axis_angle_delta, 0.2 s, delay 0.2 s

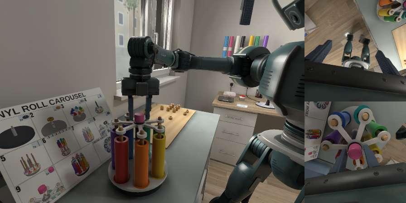R 578 -125 232, 1 1 -100, -100 8 -1, 42. L 401 115 503, 0 0 -100, 0 -100 0, 110. Base. Camera 699 343 426, -31 -91 -29, -95 32 4

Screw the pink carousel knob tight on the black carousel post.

right position: 0.0 0.0 0.1; rotation: 0.00 0.00 1.00 52.3
left position: 0.0 0.0 0.0
base: 0.0 0.0 0.0
